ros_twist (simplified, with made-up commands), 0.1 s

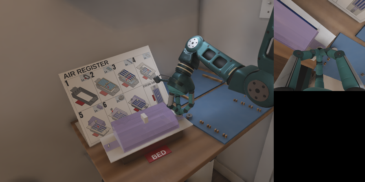R 355 95 81, 0 5 -100, 17 -98 -5, 0, tips 0 -8 148, 7 4 148, -5 3 149. Base. Camera -157 422 525, 83 -27 -49, -37 -92 -12

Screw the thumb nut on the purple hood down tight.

twist: {linear: {x: 0.002, y: 0.001, z: -0.005}, angular: {x: 0.00, y: 0.09, z: -1.86}}
gripper: {position: 0.002}
thumb: {thumb_x: 0.000, thumb_y: 0.000, thumb_z: 0.000}
index: {index_x: 0.000, index_y: 0.000, index_z: 0.000}
middle: {middle_x: 0.000, middle_y: 0.000, middle_z: 0.000}
cmd_vel: {linear: {x: 0.000, y: 0.000}, angular: {z: 0.00}}
